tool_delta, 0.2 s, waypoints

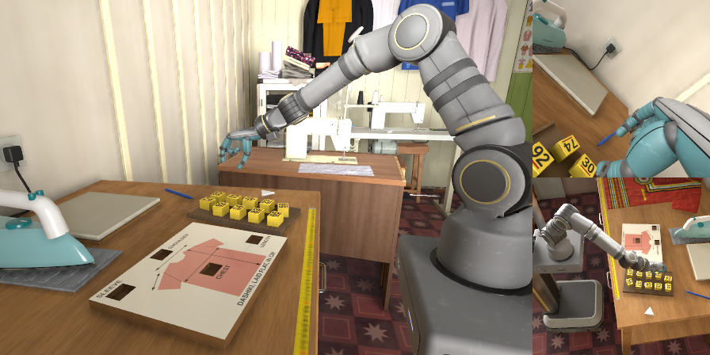R -94 207 813, -33 94 8, -90 -34 28, 23, tips 13 15 105, 13 64 105, 5 37 62. Base. Camera 347, 0 29 96, 100 0 0

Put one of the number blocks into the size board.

R473479520502498451499t500500500i500500500m500500500 B500500500
